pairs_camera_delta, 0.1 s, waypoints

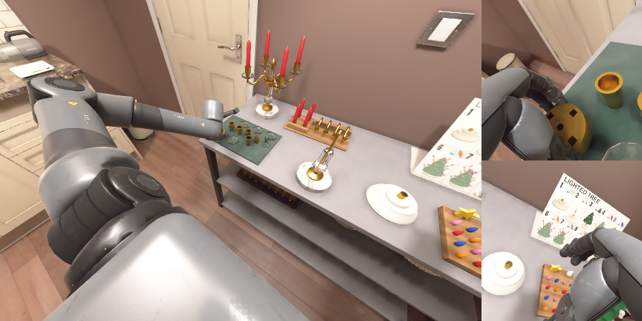R 473 49 236, 0 63 77, 80 -47 38, 96, tips 17 -13 122, 29 106 123, 6 107 125, -18 107 121. L -108 -137 778, 14 57 81, 49 67 -56, 60, tips 16 -9 124, 27 -84 124, 6 -87 124, -13 -41 58. Base. Head 38 50. Camera 541, 0 -64 -77

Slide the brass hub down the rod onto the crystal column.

R: position x=+0 y=+1 z=-1 rotation rx=+0.1 ry=+0.0 rz=+0.0 | L: position x=+3 y=-16 z=-25 rotation rx=+0.4 ry=+3.8 rz=+4.5 grip=-14 thumb thumb_x=+4 thumb_y=-38 thumb_z=-8 index index_x=-2 index_y=+21 index_z=-3 middle middle_x=+0 middle_y=+19 middle_z=-3 ring ring_x=+0 ring_y=+0 ring_z=-1 | base forward=+0 left=+0 turn_left=+0.0
